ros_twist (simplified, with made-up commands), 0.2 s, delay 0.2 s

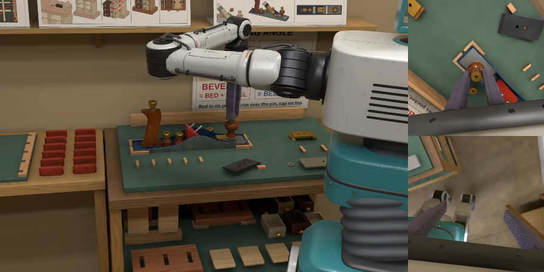R 269 -200 302, 0 0 -100, 0 -100 0, 128. L 381 426 117, 0 -1 -100, -99 15 0, 29. Base. Camera -977 162 682, 88 23 -42, 27 -96 4

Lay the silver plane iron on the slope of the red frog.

right_twist: {linear: {x: 0.000, y: 0.000, z: 0.000}, angular: {x: 0.00, y: 0.00, z: 0.00}}
right_gripper: {position: 0.128}
left_twist: {linear: {x: -0.006, y: -0.053, z: 0.024}, angular: {x: 0.00, y: 0.00, z: 0.04}}
left_gripper: {position: 0.029}
cmd_vel: {linear: {x: 0.000, y: 0.000}, angular: {z: 0.00}}
